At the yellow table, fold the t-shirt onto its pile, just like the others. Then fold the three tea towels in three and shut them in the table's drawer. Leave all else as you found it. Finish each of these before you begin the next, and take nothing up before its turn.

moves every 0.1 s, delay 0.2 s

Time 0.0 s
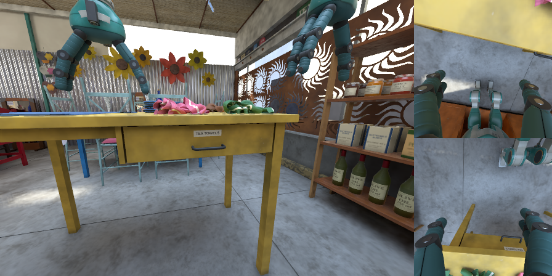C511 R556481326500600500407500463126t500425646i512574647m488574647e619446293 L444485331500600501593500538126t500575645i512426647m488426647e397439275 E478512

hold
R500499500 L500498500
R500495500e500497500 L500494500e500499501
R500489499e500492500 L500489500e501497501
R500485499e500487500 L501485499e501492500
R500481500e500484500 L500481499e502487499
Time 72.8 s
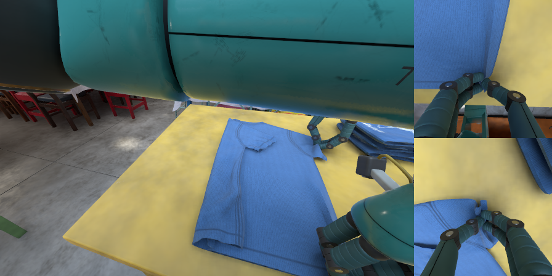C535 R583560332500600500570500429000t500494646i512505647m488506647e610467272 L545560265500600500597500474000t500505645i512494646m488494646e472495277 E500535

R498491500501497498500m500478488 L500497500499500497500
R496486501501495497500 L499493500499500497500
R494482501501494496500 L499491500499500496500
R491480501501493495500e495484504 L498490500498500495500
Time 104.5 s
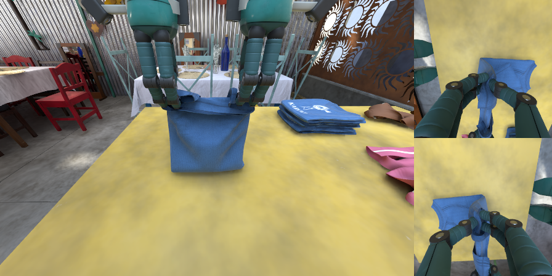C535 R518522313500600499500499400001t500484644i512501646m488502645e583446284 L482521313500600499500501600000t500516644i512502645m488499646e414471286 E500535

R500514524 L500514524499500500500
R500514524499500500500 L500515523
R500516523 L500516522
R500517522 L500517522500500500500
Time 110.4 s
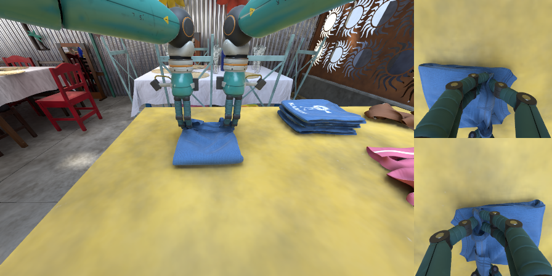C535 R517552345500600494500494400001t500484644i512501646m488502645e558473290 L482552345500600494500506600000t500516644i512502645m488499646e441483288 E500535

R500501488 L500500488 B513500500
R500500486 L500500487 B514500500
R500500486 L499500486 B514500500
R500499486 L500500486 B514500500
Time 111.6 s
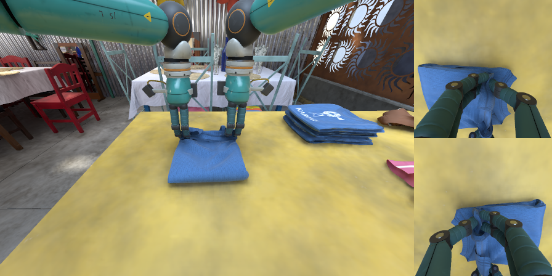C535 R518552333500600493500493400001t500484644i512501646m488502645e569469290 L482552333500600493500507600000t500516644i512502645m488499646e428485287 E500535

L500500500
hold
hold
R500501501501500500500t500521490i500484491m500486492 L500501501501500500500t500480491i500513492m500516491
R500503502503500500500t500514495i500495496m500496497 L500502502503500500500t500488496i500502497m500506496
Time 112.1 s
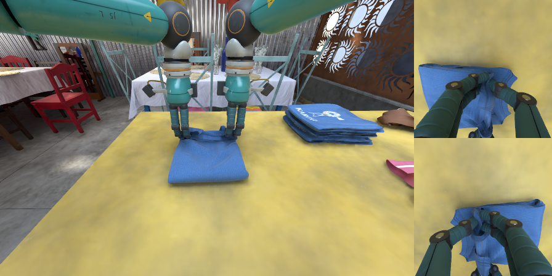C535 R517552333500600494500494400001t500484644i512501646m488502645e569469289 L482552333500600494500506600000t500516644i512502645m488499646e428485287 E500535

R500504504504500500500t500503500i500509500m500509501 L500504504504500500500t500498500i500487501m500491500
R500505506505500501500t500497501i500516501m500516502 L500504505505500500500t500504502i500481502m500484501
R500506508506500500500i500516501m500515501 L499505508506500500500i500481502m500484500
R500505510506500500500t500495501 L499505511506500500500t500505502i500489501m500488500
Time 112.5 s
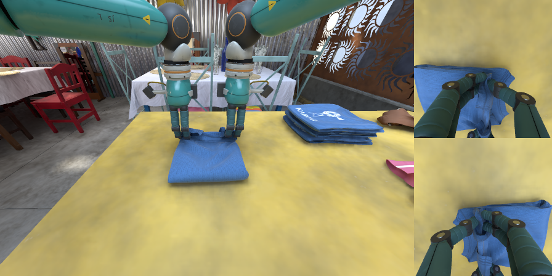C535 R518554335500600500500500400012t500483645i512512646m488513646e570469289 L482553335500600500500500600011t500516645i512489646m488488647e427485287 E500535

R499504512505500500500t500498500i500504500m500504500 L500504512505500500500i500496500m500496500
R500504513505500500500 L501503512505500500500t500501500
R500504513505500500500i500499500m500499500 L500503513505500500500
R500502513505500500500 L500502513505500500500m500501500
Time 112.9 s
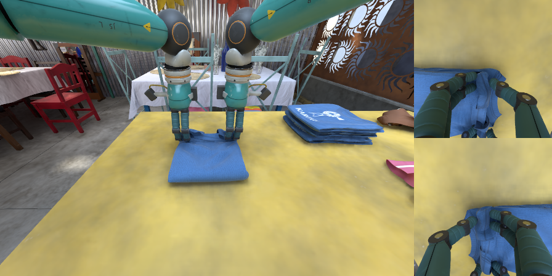C535 R517556341500600508500508400021t500480645i512519646m488519646e569470289 L482555341500600508500492600022t500520646i512482646m488481646e427486287 E500535

R500502513503500500500i500499500 L500502513m500501500
R500502513502500500500i500499500 L500502513502500500500m500502500
R500502513502500500500 L500501514502500500500
R500501513502500500500 L500500514502500500500
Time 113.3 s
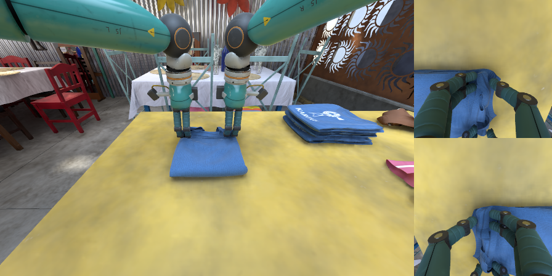C535 R518557346500599512500512401021t500480645i512518646m488518646e566472290 L482556346500599512500488599021t500520646i512482646m488482646e430486287 E500535

R500501513502500500500 L500501513502500500500
R500500513502500500500 L500501513503500500500
R500498511502500500500m500500501 L500499511
R500495509502500500500 L500496508
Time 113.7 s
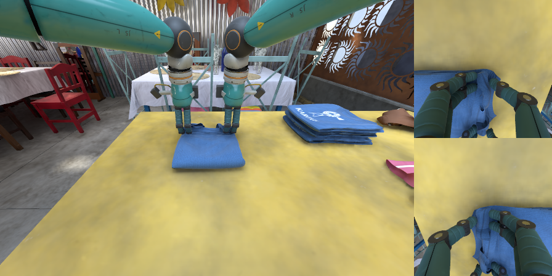C535 R517557352500599515501515401020t500480645i512518646m488518646e563473290 L482556352500599515500485599021t500520646i512482646m488482647e434486287 E500535

R500491505 L501492504
R500488500499500500500 L500488501
R500487498 L500487498m500499500
R500488498 L500488497499500500500
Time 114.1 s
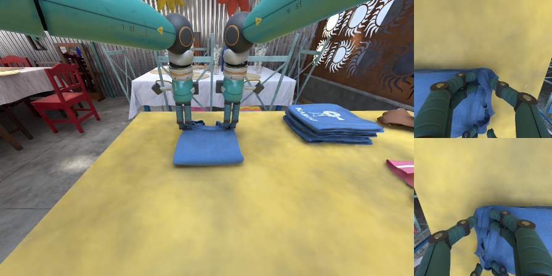C535 R517553354500599515500515401020t500480645i512518646m488518647e562472290 L482552354500599516500484599021t500520646i512482646m488483646e435484288 E500535

R500489498499500500500 L500490498
R500491498 L500491498499499500500
R500493498 L500494498
R500495498 L500496499
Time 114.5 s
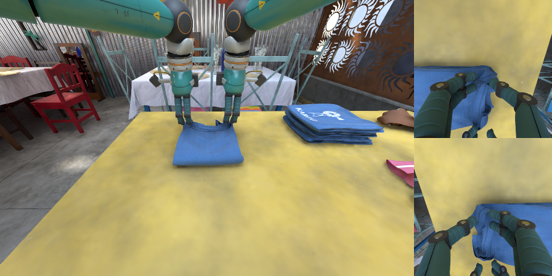C535 R517549353500599514500514401020t500480645i512518646m488518647e564469290 L482548353500599514500486599021t500520646i512482646m488482647e434481288 E500535

L500498499
L500499500
hold
hold
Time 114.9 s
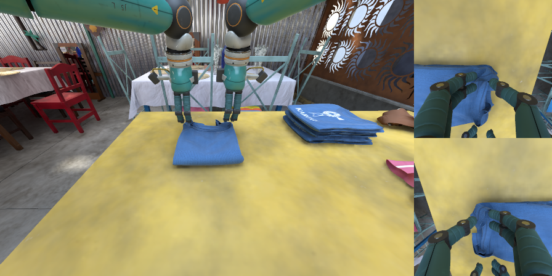C535 R517547352500599514500514401020t500480645i512518646m488518647e564468290 L482547352500599514499486599021t500520646i512482646m488482647e433481288 E500535

hold
R500498500500497500500t500496500i500505500m500505499 L499499497500501499500t500496500i500504500m500504500
R500497499499494499500t500487500i500513500m500513499 L497497493501501498500t500495500m500505500
R500495499499489499500t500486500i500514500m500514499 L495496488501500496500t500495500i500504500m500505500
R499494499499485498500m500510500 L495495484502500495500t500495500i500504500m500505500
R499494499499484498500 L495495483502500495500t500495500i500504500m500505500
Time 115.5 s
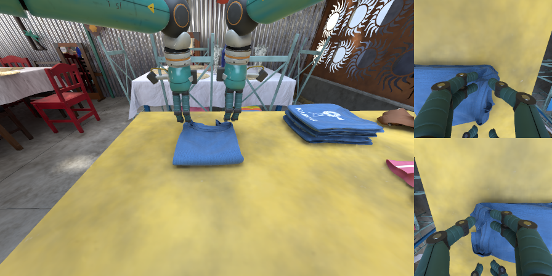C535 R517546352500599513507513401036t500473645i512525647m488526646e564467290 L481546350502599515500485599014t500516646i512485646m488485647e427481288 E500535

R498495498499483498500 L496495483502500495500t500495500i500504500m500505500
R499496498499482498500 L498496483502500495500t500495500i500505500m500505500
R499496498499482498500 L499496483503501494500t500495500i500505500m500505500
R498496498499482498500 L499498483503501494500t500496500i500505500m500504500
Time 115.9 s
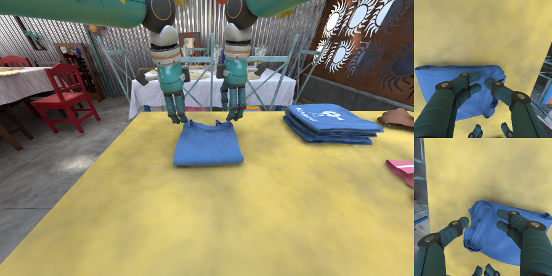C535 R517544351500599511535510407049t500466645i512533646m488532646e564467290 L480543342510598519498481598002t500509646i512490646m488492647e415481285 E500535

R497497497499482498500 L499499484502500495500t500499500i500502500m500501500
R497499497499482498500 L501499484502500495500t500493497i500505498m500505498
R497500497499483498500 L502499485502501495500t500485492i500511495m500512494
R497500497499483499500 L503501486502501495500t500478487i500516492m500518491
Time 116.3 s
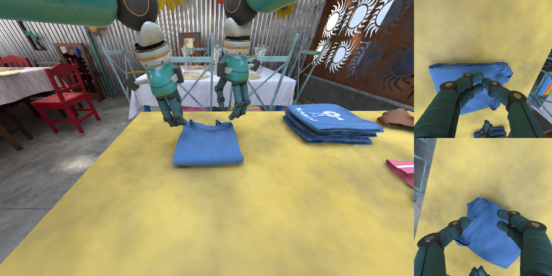C535 R516543350500600509559507420050t500466645i512533646m488532646e564466290 L480543335518596523497477597000t500505645i512494646m488495647e407483281 E500535

R496501497499482499500 L504501486502500496500t500485491i500511494m500513493
R494502496499482499500 L505502486502500496500t500492496i500506497m500507497
R492503496498483499500 L507503487502500496500t500499500i500501500m500502500
R491503496498483499500 L508504488502500497500t500501500i500499500m500500501
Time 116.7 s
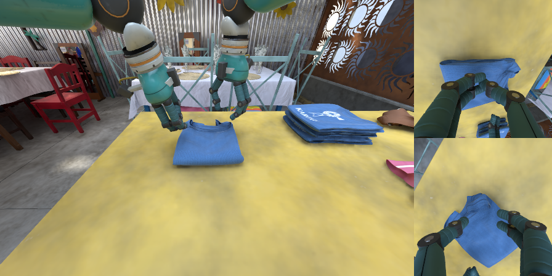C535 R514543349499600507579505438050t500466645i512533646m488532646e562467290 L482543329524593526496474596000t500502643i512497645m488497645e402485278 E500535

R489504495499482499500 L510504488502500497500t500501500
R489505495499482499500 L512505488502500496500i500499500m500501499
R487506494499482500500 L513507488502501496500i500501500
R486507494498483500500 L513507489502501497500i500501500
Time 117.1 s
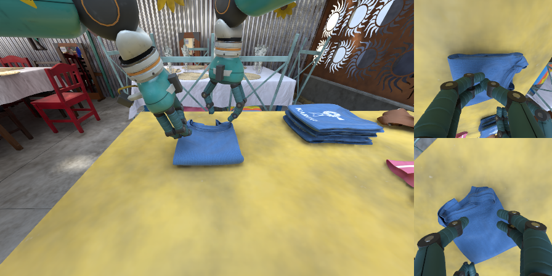C535 R509545347499600504592502461050t500466645i512533646m488532646e558469290 L486545324529591529495471595000t500504644i512495646m488496647e401488277 E500535

R486508494498483499500 L514507489502500497500
R486508494499483499500 L515508490502500496500
R486508494499484499500 L515508491502500496500
R489507495499488499500 L511507494
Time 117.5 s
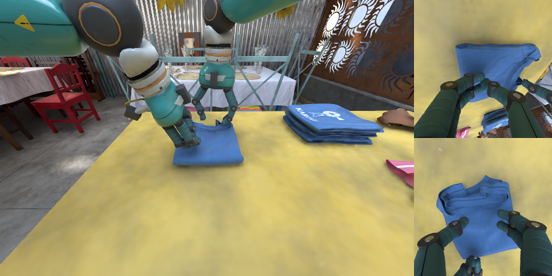C535 R503548344499600501599501487050t500466645i512533646m488532646e553472290 L493548319534588532494468595000t500504644i512495646m488496646e402493276 E500535

R492505497500492500500 L509505496501500499500
R496502499500496500500
hold
R500500500 Li500501500
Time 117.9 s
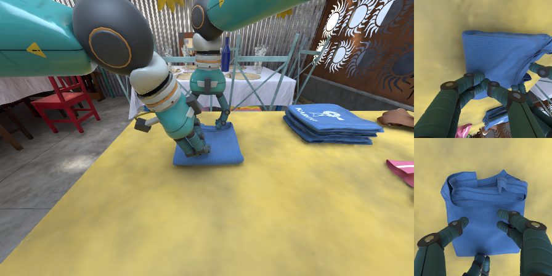C535 R500550342500600500600500500050t500466645i512533646m488532646e549473289 L496550317536587534493467594000t500504644i512495646m488496646e404496276 E500535

hold
hold
L500502500
L501505500
L501508501
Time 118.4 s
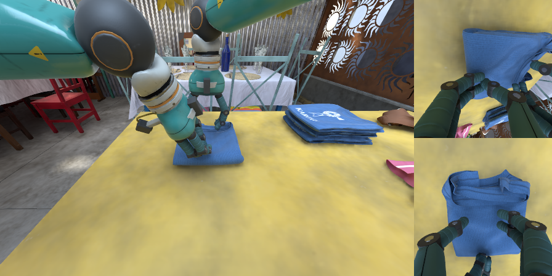C535 R500550342500600500600500500050t500466645i512533646m488532646e549473289 L496550317536587534493467594000t500504644i512495646m488496646e404496275 E500535

L501510501t500490495i500507496m500508496
L501511501t500482490i500514493m500515493
L502510501t500478486i500517491m500518490
L501508501
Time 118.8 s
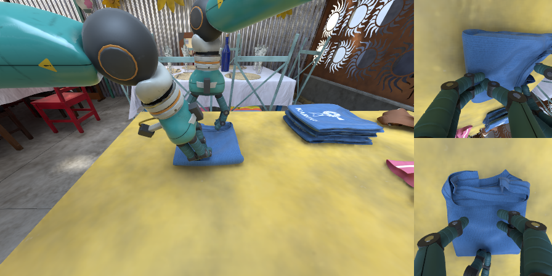C535 R500550342500600500600500500050t500466645i512533646m488532646e549473289 L497554318536587533493467594000t500502643i512497645m488497646e405498275 E500535

L500506501t500481488i500515492
L500504500m500516491
hold
hold
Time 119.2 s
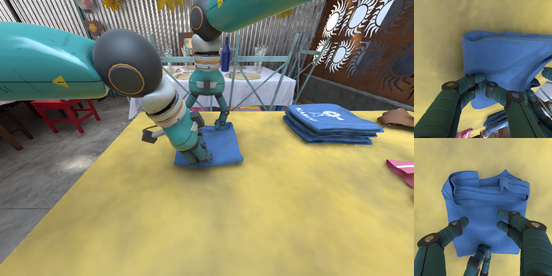C535 R500550342500600500600500500050t500466645i512533646m488532646e549473289 L497557318536587533493467594000t500500643i512498645m488498645e406500275 E500535

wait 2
L500502500
L500503500
L500503500
hold
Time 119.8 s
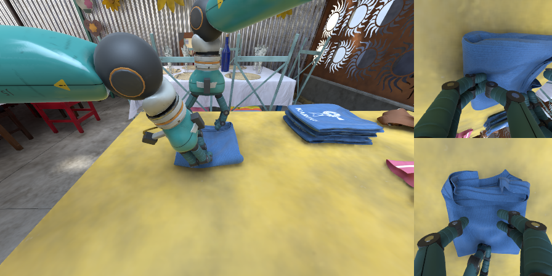C535 R500550342500600500600500500050t500466645i512533646m488532646e549473289 L497558318536587534493467594000t500500643i512498644m488498645e406500274 E500535

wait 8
R500502500
R500504500 L500502501
R500507499
R500508499
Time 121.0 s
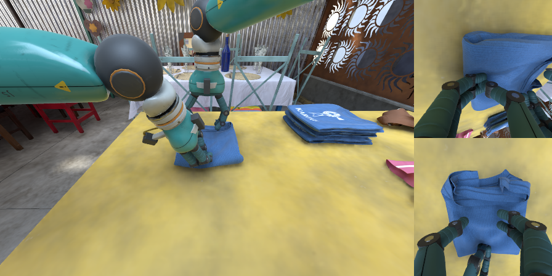C535 R500551342500600500600500500050t500466645i512533646m488532646e549474289 L497558318536587534493467594000t500500643i512499644m488498645e406500274 E500535

R500509499
R500509499 L500503500
R500508499
R500506500
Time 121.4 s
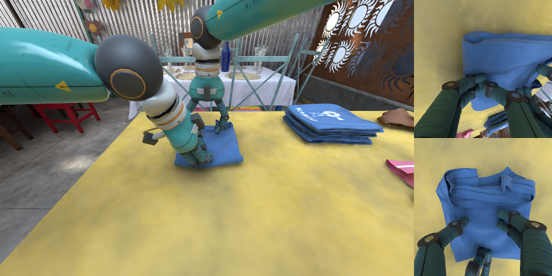C535 R500555342500600500600500500050t500466645i512533646m488532646e549476289 L497558318536587534493467594000t500500643i512499644m488498645e406500274 E500535

hold
hold
hold
hold
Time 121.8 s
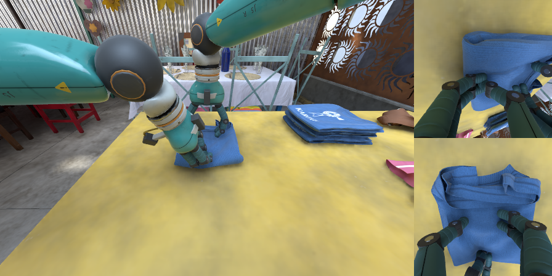C535 R500556342500600500600500500050t500466645i512533646m488532646e548477289 L497558318536587534493467594000t500500643i512499644m488498645e406500274 E500535

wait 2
L500502499
R500500501 L500502496
R500501502501500500500 L500503492
R499501503 L500502489
R500501503501500500500 L499502488
R500501503502500500500 L499502487e496501497
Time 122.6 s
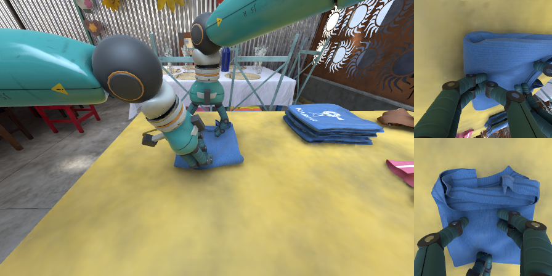C535 R500556342500600501600500500050t500466645i512533646m488532646e548477289 L497558316536587534493466594000t500500643i512500644m488498645e405501274 E500535

R500501504 L500502486e496501497
R500501503501500500500 L500502486e496502497
R500502502501500500500 L500502486
R500501503 L499502486
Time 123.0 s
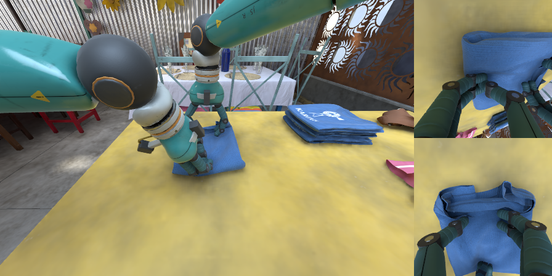C535 R500557344500600503600500500050t500466645i512533646m488532646e547477289 L497558310536587534493466594000t500500643i512499644m488498645e404502273 E500535

R500500503 L499502486
R500500503501500500500 L500502487
R500501503 L500502487
R500501503 L500502486
